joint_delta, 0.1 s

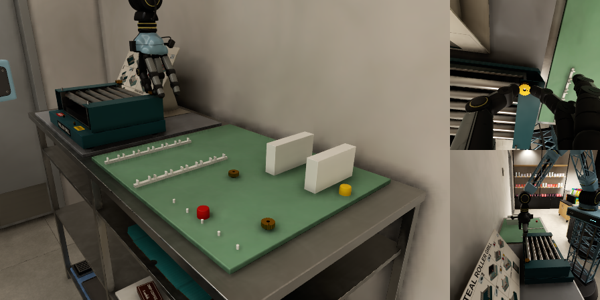R joints -7 34 -15 113 15 35 89, 656 -54 166, -1 0 -100, -29 -96 0, 19, tips 0 -23 175, 30 100 174, 0 19 178, -30 103 174. Torso joints 672. Base. Camera -227 -853 384, 81 47 -36, 50 -86 0

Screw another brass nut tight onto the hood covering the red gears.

R444510430501572511709485t500507498i500500500m500485495r500506496 B500500500
